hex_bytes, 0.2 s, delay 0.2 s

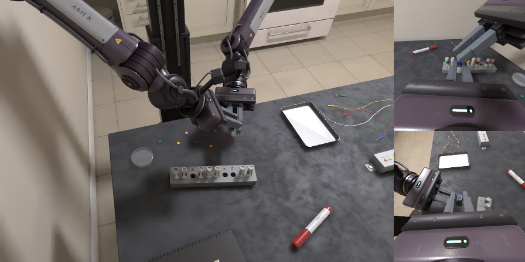R 90 514 488, 74 64 21, 27 0 -96, 17. L 93 547 492, -8 21 -98, -100 0 8, 11. Camera 642, -1 75 66, 100 1 0

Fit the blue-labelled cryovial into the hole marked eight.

800800800800800800EFD800800800800800800B96
